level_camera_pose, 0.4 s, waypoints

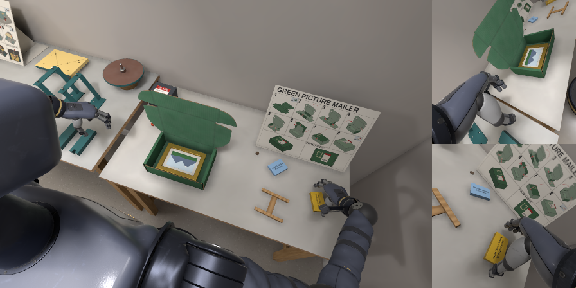R 459 834 259, 0 100 0, 3 0 100, 96, tips 15 -12 123, 21 105 124, 4 106 125, -13 107 122, -28 103 103. L -415 663 458, 0 100 -1, -86 0 -52, 64, tips 15 -7 125, 23 -86 125, 6 -86 125, -10 -40 66, -22 -39 60. Base. Camera 885, 4 85 52, 100 -4 0
R615708315500600500503500600096t500500500i500500500m500500500r500500500l500500500 L396666365500600499414500448064t500500500i500500500m500500500r500500500l500500500 B500500500

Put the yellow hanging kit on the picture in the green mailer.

R615717315500600500503500600094t500504501i500496501m500495500r500495500l500498501 Lm500500499
